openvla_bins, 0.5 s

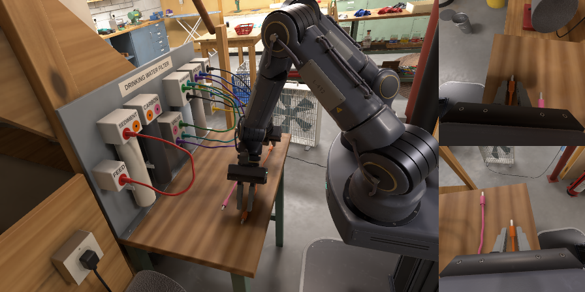R 204 -12 1075, 32 39 86, 91 11 -39, 20. L 74 179 791, -10 100 -3, -94 -8 34, 20. Base. Camera 613, -12 -85 -52

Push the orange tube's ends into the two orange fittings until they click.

130 134 133 127 128 129 46 129 135 133 128 129 129 46 128 128 128
